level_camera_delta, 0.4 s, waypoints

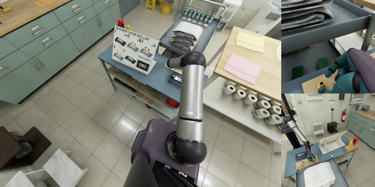R 312 759 721, -17 79 59, 96 0 27, 12, tips 15 28 124, 15 66 125, 6 43 74, -10 40 66, -21 39 60. Base. Camera 1580, 0 90 44, 100 0 0

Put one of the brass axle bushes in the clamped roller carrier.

R497516509500500500501t500500500i501500500m500500501r500500500l500500500
